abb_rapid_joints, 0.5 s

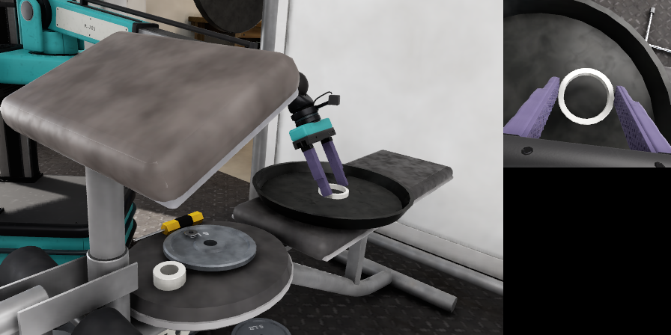R joints 33 82 355 -6 -50 12, 891 -561 573, 41 -35 -84, -66 -75 -1, 73. Torso joints 401. Camera 598 -1566 959, 8 94 -33, 100 -6 7
MoveAbsJ [32.5,81.9,355.5,-5.8,-49.6,11.8], vmax, fine, tool0;
g_MoveTo 72.6;
Set_torso [401.4];

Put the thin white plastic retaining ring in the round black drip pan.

MoveAbsJ [32.5,81.4,356.4,-5.9,-49.1,11.9], vmax, fine, tool0;
g_MoveTo 64.9;
